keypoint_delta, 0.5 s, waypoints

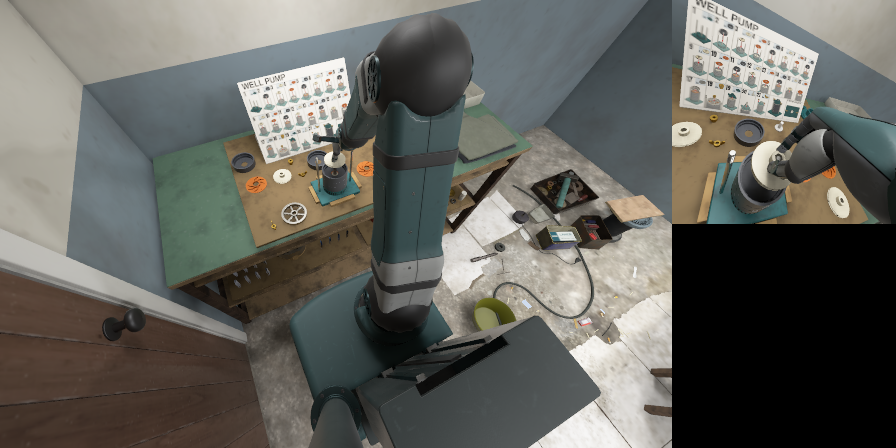R -3 608 621, -25 97 5, 16 0 99, 7, tips 16 31 125, 16 61 126, 6 45 64. Base. Head -24 60. Camera 797, 0 86 50, 100 0 0

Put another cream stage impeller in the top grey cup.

R500513500501500506499500493t500509498i502491497m500500500 B500500500
